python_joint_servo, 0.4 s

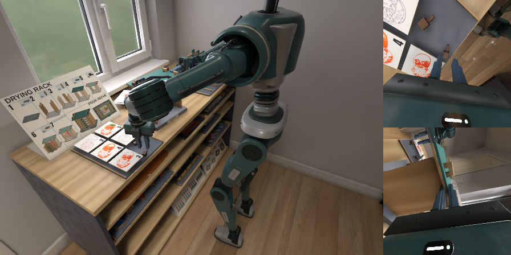R joints 62 46 -91 90 7 39 146, 482 -38 213, 14 99 0, 0 0 100, 8. L joints 82 76 -113 110 -103 62 -32, 362 377 64, 0 -1 -100, -94 -35 1, 24. Torso joints 480. Base. Camera -155 846 654, 41 -69 -60, -87 -50 -2
right.servo_j([1.086, 0.800, -1.595, 1.568, 0.129, 0.683, 2.546])
right.gripper.move(0.008)
left.servo_j([1.440, 1.321, -1.971, 1.919, -1.791, 1.089, -0.553])
left.gripper.move(0.024)
torso.move(0.480)
base.move(0.000, 0.000, 0.000)

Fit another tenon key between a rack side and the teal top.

right.servo_j([1.090, 0.801, -1.599, 1.570, 0.127, 0.680, 2.550])
right.gripper.move(0.000)
left.servo_j([1.433, 1.321, -1.974, 1.909, -1.796, 1.079, -0.575])
